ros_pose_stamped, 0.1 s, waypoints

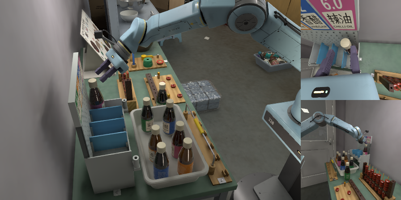R 818 -180 311, 81 21 -55, 25 -97 1, 42. Base. Camera 781 545 726, -15 -78 -61, -98 20 -2
pose: {position: {x: 0.8182, y: -0.1799, z: 0.3113}, orientation: {x: -0.874, y: -0.112, z: -0.470, w: 0.057}}
gripper: {position: 0.0423}
base: {forward: 0.0000, left: 0.0000, turn_left: 0.000}

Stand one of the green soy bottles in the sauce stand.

pose: {position: {x: 0.7926, y: -0.1807, z: 0.3228}, orientation: {x: -0.881, y: -0.073, z: -0.466, w: 0.034}}
base: {forward: 0.0001, left: 0.0000, turn_left: 0.000}
